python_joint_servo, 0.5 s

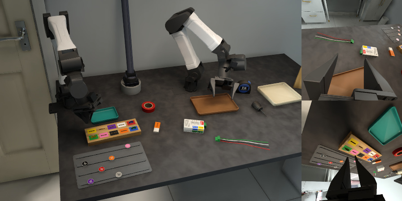R joints 8 -15 123 56 71 -44, 292 -240 94, 20 35 -91, -82 57 4, 18. L joints -52 -30 154 39 36 112, 300 342 118, 75 -37 -56, -43 -90 2, 75. Camera 1180 -256 853, -76 23 -61, 27 96 3
right.servo_j([0.145, -0.254, 2.150, 0.984, 1.244, -0.764])
right.gripper.move(0.018)
left.servo_j([-0.903, -0.532, 2.687, 0.683, 0.624, 1.960])
left.gripper.move(0.075)

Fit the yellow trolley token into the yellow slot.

right.servo_j([0.294, -0.128, 2.079, 1.105, 1.288, -1.222])
